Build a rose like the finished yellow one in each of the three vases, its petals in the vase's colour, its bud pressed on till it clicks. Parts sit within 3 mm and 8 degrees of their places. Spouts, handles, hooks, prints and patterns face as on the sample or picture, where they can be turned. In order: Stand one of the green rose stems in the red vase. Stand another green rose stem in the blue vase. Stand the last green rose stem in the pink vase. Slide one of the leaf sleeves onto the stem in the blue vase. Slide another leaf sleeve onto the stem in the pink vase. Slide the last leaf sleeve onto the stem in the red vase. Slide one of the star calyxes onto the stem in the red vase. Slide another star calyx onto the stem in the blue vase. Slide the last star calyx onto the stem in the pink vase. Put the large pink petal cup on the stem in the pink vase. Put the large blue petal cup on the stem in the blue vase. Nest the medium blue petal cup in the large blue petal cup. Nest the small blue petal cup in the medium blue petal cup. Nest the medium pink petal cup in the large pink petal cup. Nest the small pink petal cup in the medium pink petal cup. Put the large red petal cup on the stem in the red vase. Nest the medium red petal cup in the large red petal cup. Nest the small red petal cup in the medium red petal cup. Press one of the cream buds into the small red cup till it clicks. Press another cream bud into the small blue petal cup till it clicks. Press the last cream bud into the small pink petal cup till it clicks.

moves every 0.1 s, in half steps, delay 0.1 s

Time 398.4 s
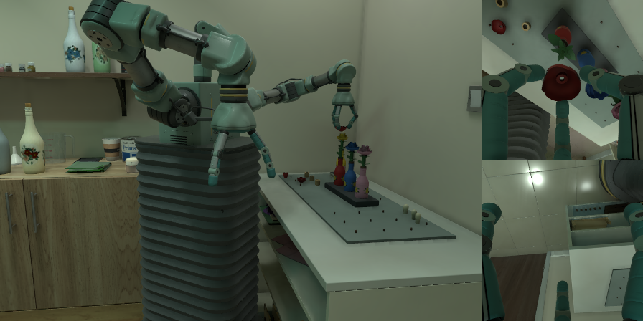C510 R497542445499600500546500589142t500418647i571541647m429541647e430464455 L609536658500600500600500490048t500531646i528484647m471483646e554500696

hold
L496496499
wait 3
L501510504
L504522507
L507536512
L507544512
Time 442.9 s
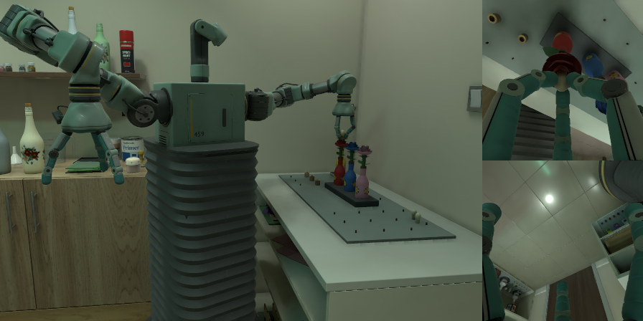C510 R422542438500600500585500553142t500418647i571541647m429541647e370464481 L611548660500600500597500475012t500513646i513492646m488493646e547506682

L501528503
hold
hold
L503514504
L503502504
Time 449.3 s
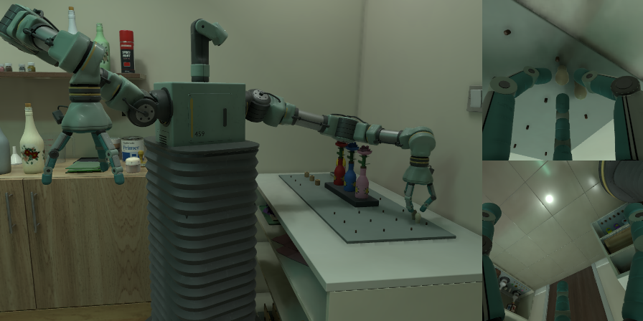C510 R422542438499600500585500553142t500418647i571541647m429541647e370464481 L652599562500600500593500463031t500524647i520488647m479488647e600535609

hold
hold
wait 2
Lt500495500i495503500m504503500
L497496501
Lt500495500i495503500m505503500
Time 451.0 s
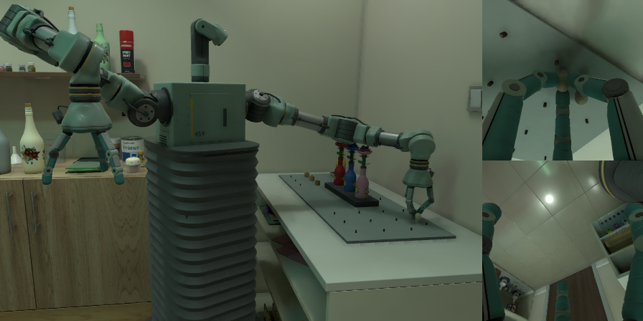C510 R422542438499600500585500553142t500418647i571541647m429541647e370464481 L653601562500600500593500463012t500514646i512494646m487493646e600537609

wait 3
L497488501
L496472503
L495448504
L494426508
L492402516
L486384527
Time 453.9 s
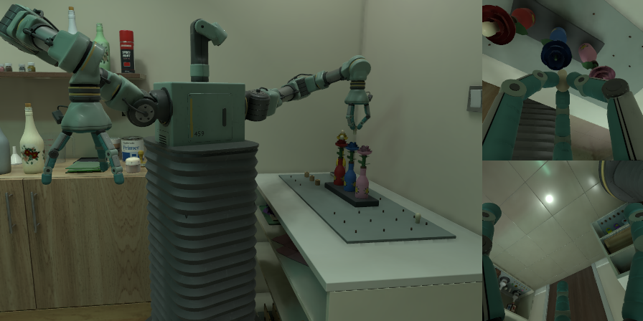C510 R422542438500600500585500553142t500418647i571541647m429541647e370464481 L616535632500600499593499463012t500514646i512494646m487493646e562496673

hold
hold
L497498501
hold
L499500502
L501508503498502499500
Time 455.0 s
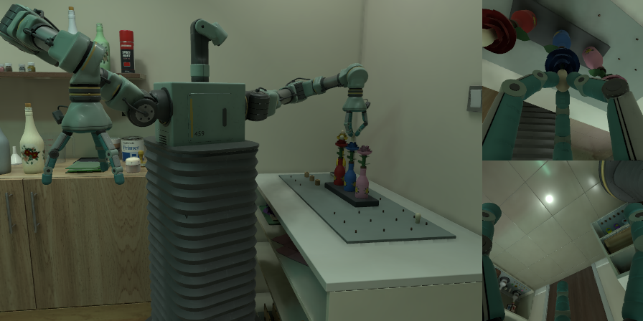C510 R422542438499600500585500553142t500418647i571541647m429541647e370464481 L616542634501600498593499463012t500514646i512494646m487493646e560500675

L497520501
L497518501
L497520501
L497518501e502518501
L497518501i485507492m517509490
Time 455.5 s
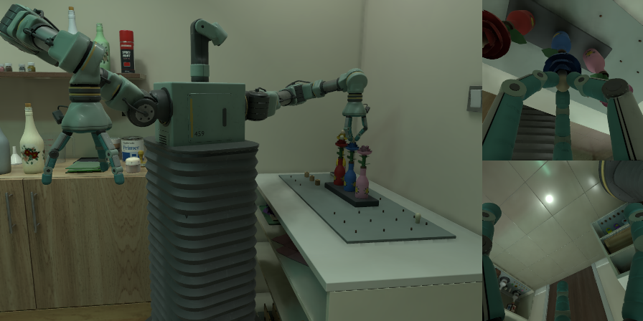C510 R422542438500600500585500553142t500418647i571541647m429541647e370464481 L616547634501600498593499463012t500514646i512494646m487493646e559503676

L499520502
L499524502
L501528503i484509490m515509491
L501528503
L501526503
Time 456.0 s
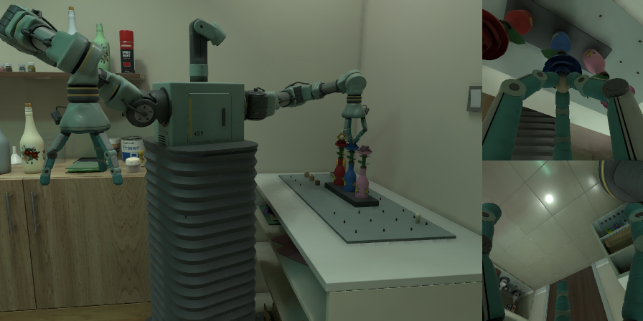C510 R421543438500600500585500553142t500418647i571541647m429541647e370464481 L615548634502600498593497463012t500514646i512494645m487493645e559505676

L501514503
L503502504
L503494504
L501488503
L499484502
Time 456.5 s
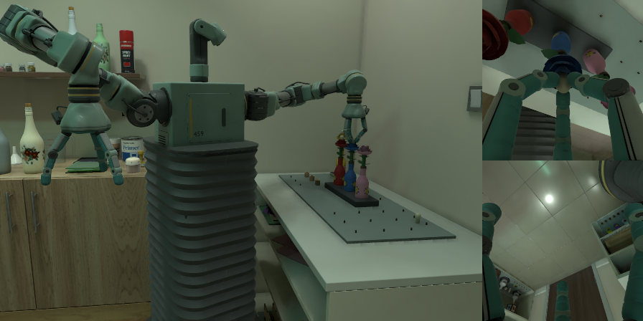C510 R422542438500600500585500553142t500418647i571541647m429541647e370464481 L616548634501600498593498463012t500515646i512494645m487493645e560504676

L498484504
L496486503
hold
hold
hold
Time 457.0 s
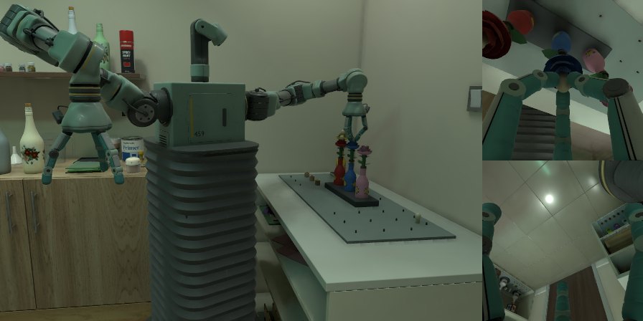C510 R422542438500600500585500553142t500418647i571541647m429541647e370464481 L616546634501600498593499463012t500515646i512494645m487493645e560503675

hold
L497506501
L497512501
L497512501
hold
hold
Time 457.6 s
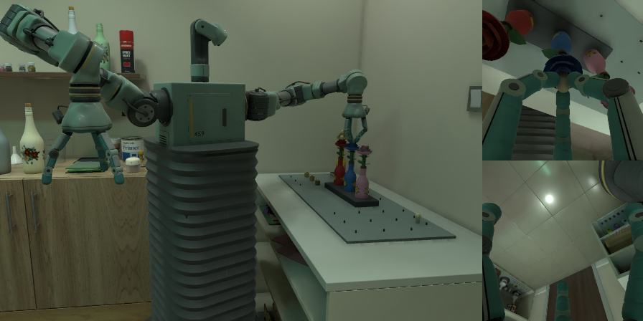C510 R422542438499600500585500553142t500418647i571541647m429541647e370464481 L616548634501600498593499463012t500515646i512494645m487493645e559503676

hold
Lt500494497i492504496m508505496
L499496502t500500501i499500500m501500500
Lt500502500i501499500m499499500
L499494502t500502500i502499500m498499500
L498482499t500503499i503498499m497498499
L499464497t500506500i506496500m494497500
L502440487i506496501m495497501e515478488
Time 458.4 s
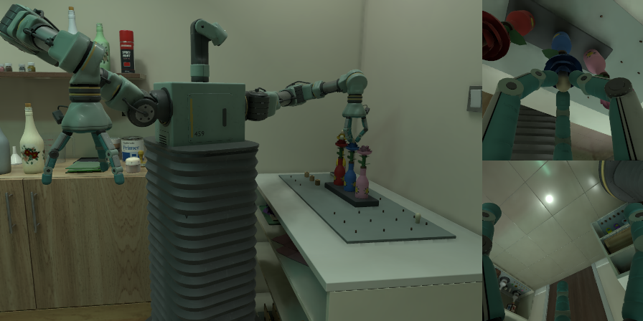C510 R422542438499600500585500553142t500418647i571541647m429541647e370464481 L616547634501600498593499463018t500518646i514493645m485492645e559503676

L510428471t500504500
L525436438i502498501
L540458408t500501500
L549492386i501499500
L554520377i501499500
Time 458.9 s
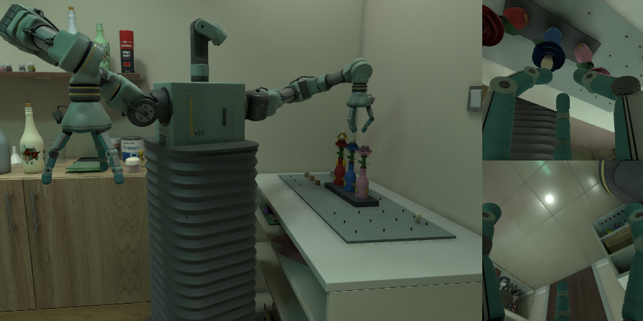C510 R422542438500600500585500553142t500418647i571541647m429541647e370464481 L619536627501600498593498463030t500523646i520489646m480489646e567498670

L553544379e594540413
L550556380500500500500
L548562383
L548566385
L548570385501500498500
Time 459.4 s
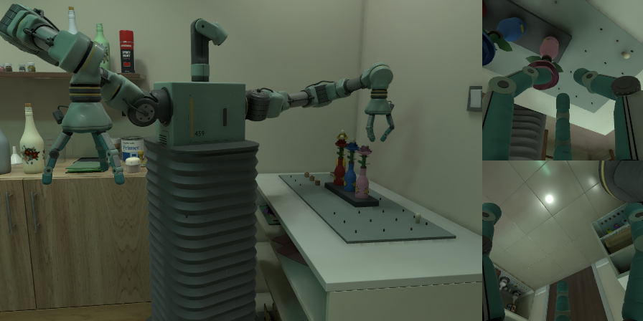C510 R422542438499600500585500553142t500418647i571541647m429541647e370464481 L630544602500600499593499463031t500524646i521488646m480489646e585504653

L547574387
L546578389
L547580391500500500500
L545582395
L544586397
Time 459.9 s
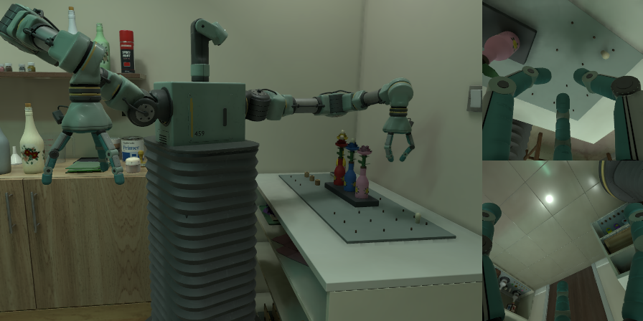C510 R422542438499600500585500553142t500418647i571541647m429541647e370464481 L640559579500600499593500463031t500524646i521488646m480489646e596514633

L542590400501500498500
L539596406
L534602416
L527602433
L516590455500500500500
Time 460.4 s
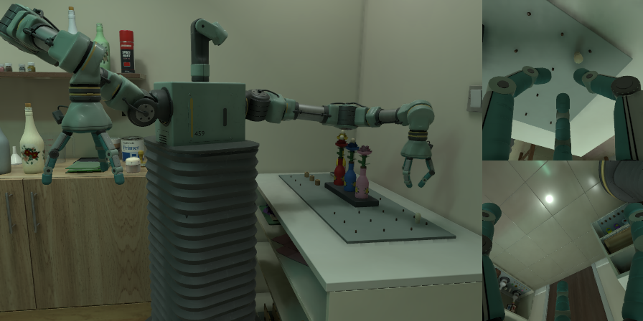C510 R422542438499600500585500553142t500418647i571541647m429541647e370464481 L649578559500600500593500463031t500524646i521488646m480489646e602525611

L509568473
L503540490
L501518498
hold
hold
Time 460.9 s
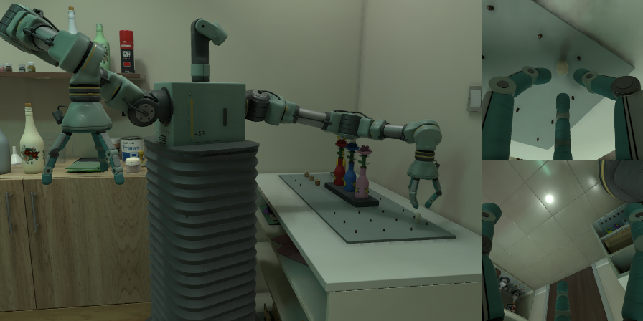C510 R422542438499600500585500553142t500418647i571541647m429541647e369464481 L652592553499600500593501463031t500524646i521488646m480489646e601531602

L497496501
hold
L497502501
L497516501
L497528501
L497536501
L497534501
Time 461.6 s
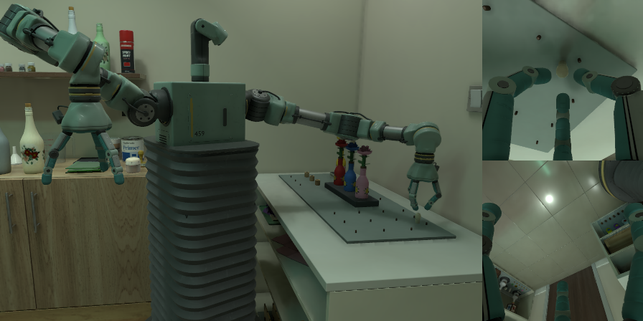C510 R422542438500600500585500553142t500418647i571541647m429541647e370464481 L652595553500600500593500463031t500524646i521488646m480489646e601532602

L497532501
L497522501
hold
hold
hold
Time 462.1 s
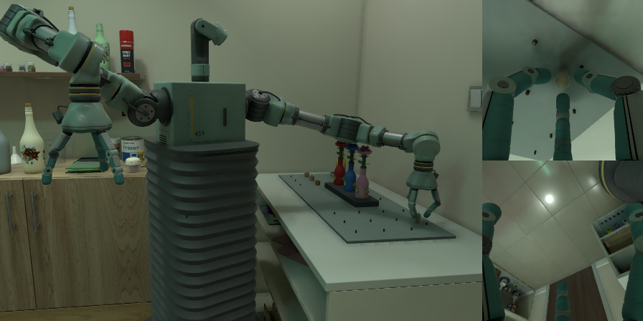C510 R422542438499600500585500553142t500418647i571541647m429541647e370464481 L652601553499600500593500463031t500524646i521488646m480489646e600535601

hold
Lt500495500i496502500m504502500
hold
Lt500495500i496502500m504502500
Lt500495500i496502500m504502500
Lt500495500i496502500m504502500
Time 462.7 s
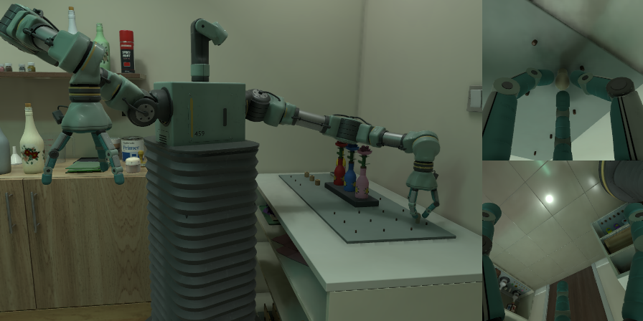C510 R422542438500600500585500553142t500418647i571541647m429541647e370464481 L652601553500600500593500463022t500518646i517490646m484491646e600535601

Lt500495500i496502500m504502500
Lt500495500i496503500m504502500
Lt500498499i498502499m503501499
Lt500494496i492505495m509505495
Lt500489494i486509491m514509491
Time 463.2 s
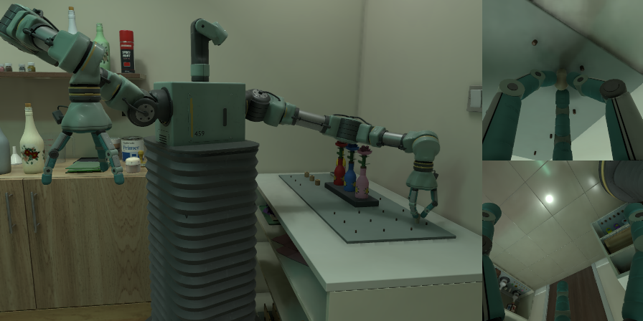C510 R422542438500600500585500553142t500418647i571541647m429541647e370464481 L652601553500600500593500463015t500514647i514492647m487492647e600535601

Lt500488493i484509490m516509490
hold
Lt500489494m515508491
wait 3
L499490502
L498474504
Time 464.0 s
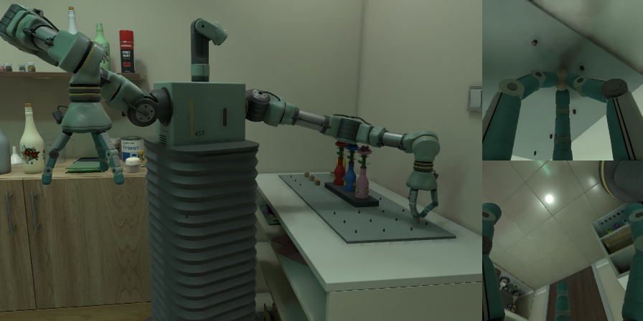C510 R422542438499600500585500553142t500418647i571541647m429541647e370464481 L652601553500600500593500463012t500513645i513492646m488493646e600535601

L493454510
L487432520
L476414537
L467398555
L458392569
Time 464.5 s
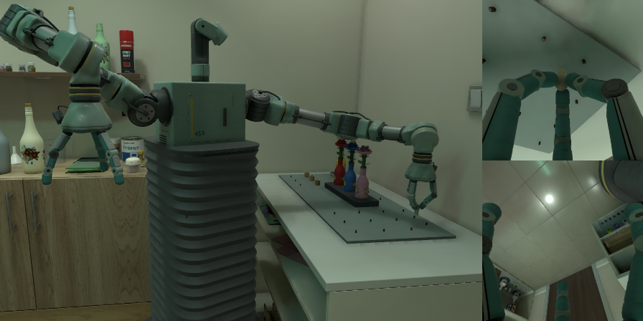C510 R422542438499600500585500553142t500418647i571541647m429541647e369464481 L650592555500600500593500463012t500513645i513492646m488493646e601531606

L454390577
L449390582
L448392584
L447394585
L448396588
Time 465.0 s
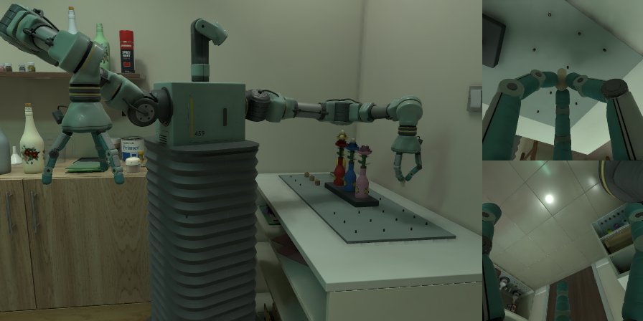C510 R422542438499600500585500553142t500418647i571541647m429541647e370464481 L642571570500600500593500463012t500513645i513492646m488493646e599519626

L447398590
L446400592
L444402593
L443404594
L442410596
